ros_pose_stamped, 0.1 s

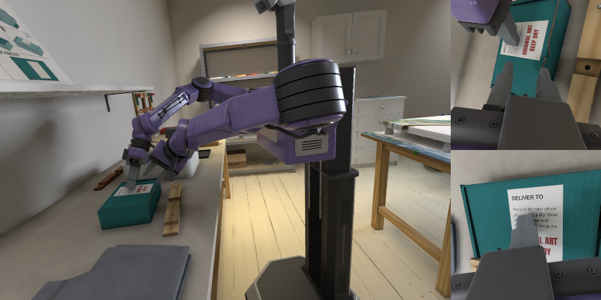R 628 51 84, 33 33 -88, 9 -94 -32, 0. L 535 117 130, 61 -50 -62, -72 -4 -69, 35. Base. Camera 389 817 363, -11 -96 -25, -99 14 -9
right_pose: {position: {x: 0.6284, y: 0.0510, z: 0.0837}, orientation: {x: -0.970, y: -0.019, z: -0.174, w: 0.167}}
right_gripper: {position: 0.0000}
left_pose: {position: {x: 0.5348, y: 0.1174, z: 0.1305}, orientation: {x: -0.579, y: 0.687, z: -0.431, w: 0.083}}
left_gripper: {position: 0.0347}
base: {forward: 0.0000, left: 0.0000, turn_left: 0.000}

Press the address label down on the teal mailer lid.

right_pose: {position: {x: 0.6285, y: 0.0509, z: 0.0788}, orientation: {x: -0.970, y: -0.019, z: -0.173, w: 0.168}}
right_gripper: {position: 0.0001}
left_pose: {position: {x: 0.5558, y: 0.1732, z: 0.1454}, orientation: {x: -0.627, y: 0.671, z: -0.395, w: 0.029}}
left_gripper: {position: 0.0427}
base: {forward: 0.0001, left: 0.0000, turn_left: 0.000}
